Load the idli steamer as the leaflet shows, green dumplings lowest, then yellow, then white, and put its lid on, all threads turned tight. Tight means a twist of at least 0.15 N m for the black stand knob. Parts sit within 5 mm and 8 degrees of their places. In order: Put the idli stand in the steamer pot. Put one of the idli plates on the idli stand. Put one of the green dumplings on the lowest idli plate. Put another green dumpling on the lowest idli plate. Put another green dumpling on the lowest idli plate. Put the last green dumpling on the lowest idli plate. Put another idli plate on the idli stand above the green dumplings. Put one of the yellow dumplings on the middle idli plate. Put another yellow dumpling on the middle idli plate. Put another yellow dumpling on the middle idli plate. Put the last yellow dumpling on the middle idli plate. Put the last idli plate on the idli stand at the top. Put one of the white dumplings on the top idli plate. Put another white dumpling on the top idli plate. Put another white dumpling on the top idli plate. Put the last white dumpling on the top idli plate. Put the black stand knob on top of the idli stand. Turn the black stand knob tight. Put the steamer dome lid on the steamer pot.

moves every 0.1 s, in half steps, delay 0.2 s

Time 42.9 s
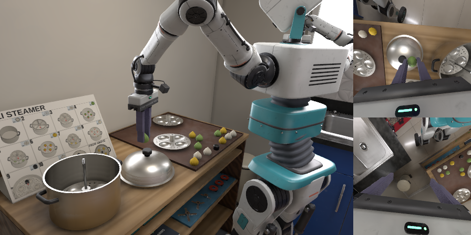C520 R653543583500600500402500479128e718509567 L472594454500600501468501405031e514484409

L422468413498468501500
L422474413498468501500e493510498
L421478411498468501500
L418484410498472501500
L416492410498474501500
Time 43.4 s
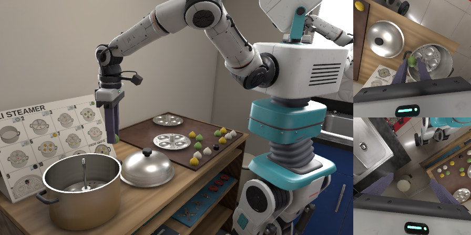C520 R653543583500600500402500479128e718510567 L450586430501600501499501400031e514487406

L420502413496476501500
L429518423497482503500
L443530437499486503500
L463534460
L483530481
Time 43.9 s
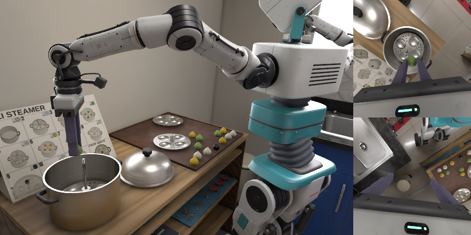C520 R653543583500600500402500479128e718510567 L431588408501600501519501402031e503503407

L494516494
L498504501
hold
hold
L500520500
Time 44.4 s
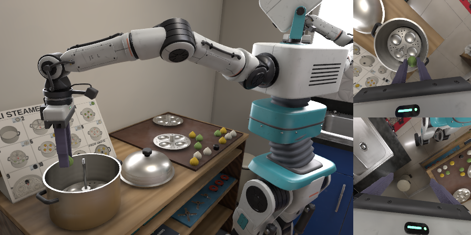C520 R653543583500600500402500479128e718510567 L428592405500600500520500402031e501506408

L500542500
L500566500e487524506
L500584500e482532510
L500594500
L498594501
